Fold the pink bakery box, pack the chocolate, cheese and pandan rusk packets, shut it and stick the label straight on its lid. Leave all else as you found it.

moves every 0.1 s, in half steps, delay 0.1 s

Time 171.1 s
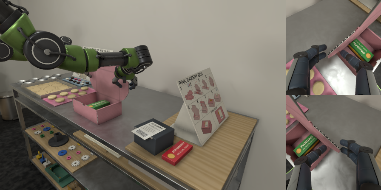C520 R481571470497574567600500505032t500475645i512524647m488525647e431517383 L423571522567574505508500400034t500526645i512476646m488475646e334529466

Rt500505500i500495500m500495500 Lt500496500i500505500m500504500
Rt500505500i500495500m500494500 Lt500496500i500505500m500504500
Rt500505500i500495500m500494500 Lt500496500i500505500m500504500
Rt500505500i500495500m500494500 Lt500496500i500505500m500504500
Rt500505500i500495500m500500499 Lt500496500i500505500m500504500
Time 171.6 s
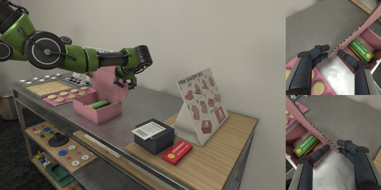C520 R481571470497574567600500505018t500483645i512517647m488518647e431517383 L423571522567574505508500400021t500520645i512483646m488481646e334529466

Rt500499500i500495500 Lt500496500i500505500m500504500
Rt500499500i500495500m500501499 Lt500501500i500505500m500501500
Ri500495500 Lt500501500i500505500m500499500
Ri500495500 Li500505500
Ri500495500 Li500505500
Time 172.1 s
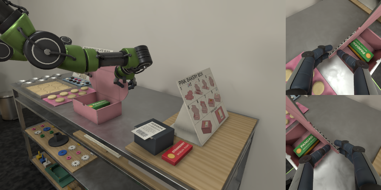C520 R481571470496574567600500505013t500484646i512510647m488518647e431517383 L423571522567574505508500400014t500518645i512490647m488483647e334529466

Rt500505498i500497498m500496499 Lt500496499i500503499m500503499
Rt500514494i500491495m500489496 Lt500487495i500508496m500511497
Rt500522489i500486492m500482493 Lt500485494i500509495m500512496
Rt500520489i500486492m500481492 Lt500491496i500505497m500509497
Rt500518491i500485492 Lt500492497i500505498m500510497
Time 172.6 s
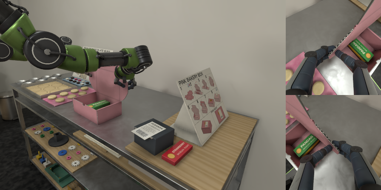C520 R481571470496574567600500506002t500490643i512503644m488515645e431517383 L423571522567574505508500400003t500512643i512498644m488486646e334529466

Lt500490496i500507497m500511496
Rm500485494 Lt500488495i500509496m500513495
Lt500486493i500510494m500514494
Ri500485492m500485494 Lt500484492i500512493m500515493
Lt500483491m500516493
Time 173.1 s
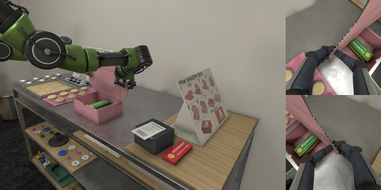C520 R481571470496574567600500506000t500491643i512503644m488513645e431517383 L423571522567574505508500400001t500511643i512498644m488488646e334529466

Lt500482491i500513493m500516493
hold
R499498497500502500500 L496498498500498500500i500514493
R488500489500512500500 L490498485501488498500
R471500478500526500500 L480500469501476498500
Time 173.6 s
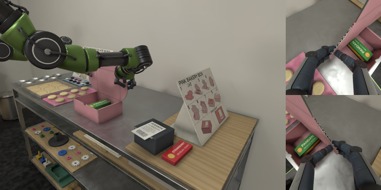C520 R481571470496574567600500506000t500491643i512502644m488513645e431517383 L423571522567574505507500400000t500511643i512499644m488488645e334529466

R454500471502536501500 L476500451501464498500
R444500470504542500500 L478500440499460497500
R437500478507542499500 L487500436501458494500
R434502487507542499500t500515492i500484491m500484493 L497502435502458492500t500483492i500515491m500516493
R432504500508540498500 L507506436503458490500
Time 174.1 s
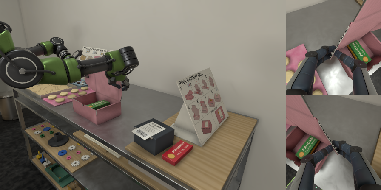C520 R474571466512573567599500483000t500492642i512503644m488512645e416530373 L419571514565573520529500404000t500509642i512498645m488490645e325536451

R434506508510540498500t500515493i500481490m500488495 L515508438505460491500i500518490m500512495
R436510513514536496500i500480489m500491496 L521510439506462489500t500484492i500520489m500509496
R436514518517532493500 L525514441508468486500
R442524510525524488500t500516492i500477488m500495498 L519522444514476478500i500522488m500506498
R448532499532514483500m500497499 L506532451521486470500
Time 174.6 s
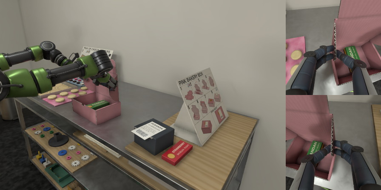C520 R463572467532567566590500457000t500491643i512507645m488506643e398537363 L422572502561568541555500417000t500510643i512494645m488496643e315540436

R456542485538504480500t500517491i500478489m500499500 L492542455526496464500i500521489m500502499
R461550479541500479500 L485548460527502462500
R468556476542496477500 L480554466529504463500
R475558475540496476500 L477558474529504463500
R485558474536494479500 L475558484528506465500
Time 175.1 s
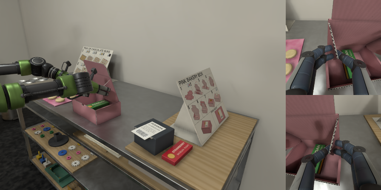C520 R455578464545543578586501450000t500492643i512511646m488506643e386540351 L420578495572543555561499421000t500509643i512490646m488495643e303540426

R494554474533492481500t500515491i500473487 L472554492525508470500t500485492i500525488
R500538479524492485500i500470484 L480538499519508478500i500530484
L488522501
Ri500474486 Li500526486
R498504499
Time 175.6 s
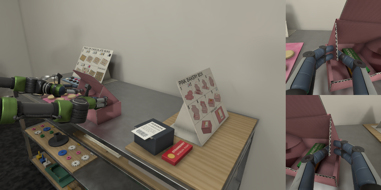C520 R454586459546519586588501452000t500492643i512507645m488507643e385540350 L416586493580519557559500419000t500509643i512494644m488494643e302540424

hold
hold
hold
Lt500490495i500516492m500502499
Lt500498499i500503499m500501500
Lt500501500i500499500m500499500
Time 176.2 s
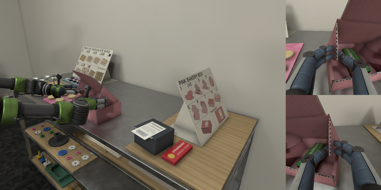C520 R454586459546519587588500453000t500492643i512506644m488507643e385540351 L415587493580519557558500419000t500510643i512494645m488494643e302540424

Lt500502500i500498500m500497500
Lt500502500i500498500m500497500
Lt500502500
Ri500475485m500498499 Lt500501500
hold
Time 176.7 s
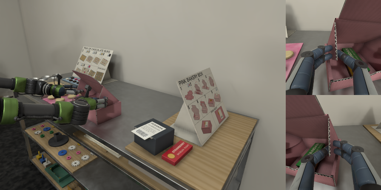C520 R454587459546519587588501453000t500491643i512506644m488507643e385540351 L416587493580519557558500418006t500513644i512490645m488491644e302540424

Lt500499500i500501499
hold
Li500502499
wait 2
Ri500474484m500499500 L485496485498500504500
L470496471494500506500
L459494458494502508500i500503499
L457494457494502508500
L468494467
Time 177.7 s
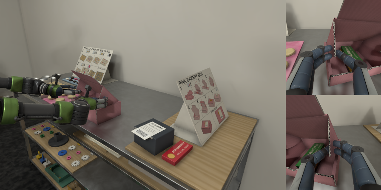C520 R454587459546519587588501453000t500491643i512506644m488507644e385540350 L412587490580522556558500418005t500512644i512489645m488490644e298539421

L483498482498500504500i500503499
Li500504499
hold
hold
hold
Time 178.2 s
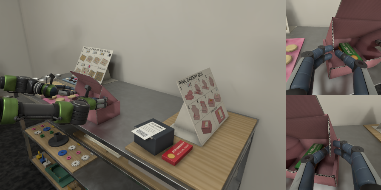C520 R454587459546519587588501453000t500491643i512506644m488507644e385540351 L408586486579526555557500418004t500512644i512490645m488490644e294538417

hold
L478486470491500513500
L461470442481498526500
L454450425474496536500
L466432427472496539500t500501500i500498500m500499500
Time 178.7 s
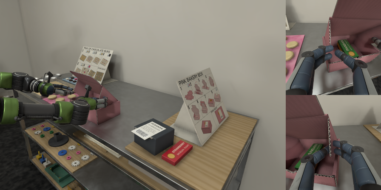C520 R454587459546519587588501453000t500491643i512506644m488507644e385540351 L405584480577536553557500418003t500512644i512492644m488490644e290537415

L492410443472496539500t500503501i500494502m500497502
L518394458472498539500t500504501i500493502m500495502
Rt500516492i500473483m500499500 L533384468471496541500t500504501i500494501m500495502
L540380472469496540500i500496501
R498500499 L546382473468496542500t500502501
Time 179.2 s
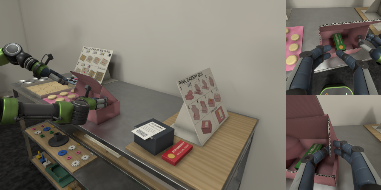C520 R454587459546519587588501453000t500491643i512506644m488508644e386540351 L406566469562565544558500419013t500516645i512486646m488486646e284536416

L552390476468496542500
L569410481470496543500
L588432488471498541500
L609456495472498539500
L619474498473500533500m500499501
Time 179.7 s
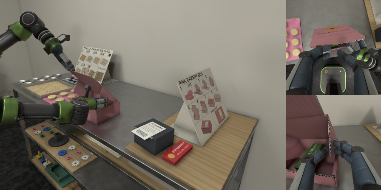C520 R454587459546519587588501453000t500491643i512505644m488508644e385540351 L419547465539587530560500420016t500517645i512485646m488485646e313540432

L621494499480500525500
L612510499486500517500
L578514499
Ri500473482m500500501
hold
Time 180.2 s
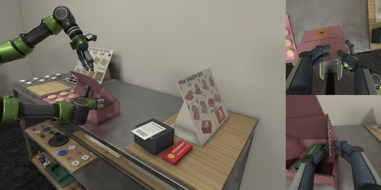C520 R454587459546519587588501453000t500491643i512505644m488508644e385540350 L441548465524595519561501420016t500517645i512485646m488484647e343533442

L500500500
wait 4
L497500501
Rm500498499
hold
hold
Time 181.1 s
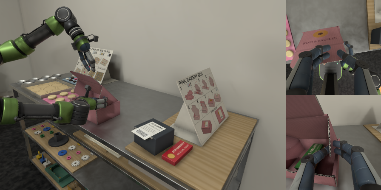C520 R454587459546519587588501453000t500491643i512505644m488508645e385540350 L442548465524595519560500420016t500517645i512485646m488484647e344532442

L489512487502500496500
L481524476504500493500
L475534471510504485500
L474534472518506475500
L477530479521510468500
L480528482524512463500
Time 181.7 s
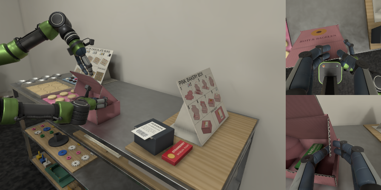C520 R454587459546519587588501453000t500491643i512505644m488508645e385540350 L439553461531592523559500419016t500517645i512485646m488484647e336536439

L481526485524514463500
L483526486523516462500
L483526486523516462500
L484528487521518461500
L483532489521518461500
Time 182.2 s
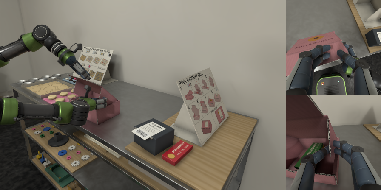C520 R454587459546519587588501453000t500491643i512505643m488508645e385540350 L436557459556576533551499414016t500517645i512485646m488484647e317540432

L485536490519520460500m500499500
L484540491519520460500
Rm500499500 L487542495516520461500
Rt500516492i500476485m500491494 L489548499517518459500
L494556503515514460500m500497502
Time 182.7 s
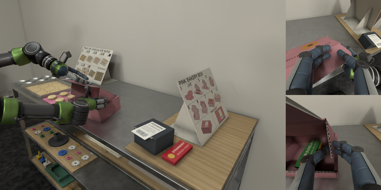C520 R454587459546519587589501453000t500490644i512504643m488507644e385540351 L434562457579553533538500408015t500517645i512485646m488486645e302540428

L499562511513508464500m500496502
Rt500518491m500495498 L504562518510502469500m500495502
L505548516m500494503
L503532511503498490500m500491504
Rt500519490i500478486 Lm500489505
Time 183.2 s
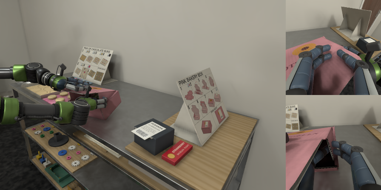C520 R454587460546519587588500453000t500489644i512502642m488505642e386540351 L435571458590529531533500405013t500517645i512485646m488490644e300540426

Lm500489504
hold
L498504499m500489504
L495488493493500512500m500488504
L492466485489498524500
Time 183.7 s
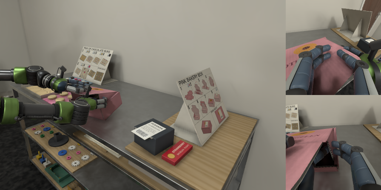C520 R454587459546519587588500453000t500489644i512502642m488505642e386540351 L435572459591527532533500406015t500517645i512485646m488487646e300540426

L492450485486496535500m500489503
L495442488485492537500m500496501
L497456494489492528500m500505498
Lm500508497
hold
